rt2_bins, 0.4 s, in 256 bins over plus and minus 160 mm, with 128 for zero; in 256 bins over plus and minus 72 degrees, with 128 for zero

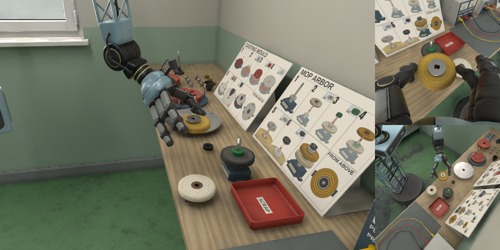R 609 -65 1014, 36 -73 -58, -90 -44 -1, 92, tips 0 -61 176, 30 97 176, 0 54 178, -30 102 173. Base. Camera 137 -635 1372, 56 69 -45, 78 -62 2

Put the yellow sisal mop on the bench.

0 123 135 64 127 128 121 126 128 128 128 128 127 128 128 128 128 128 125 129 128 128 128
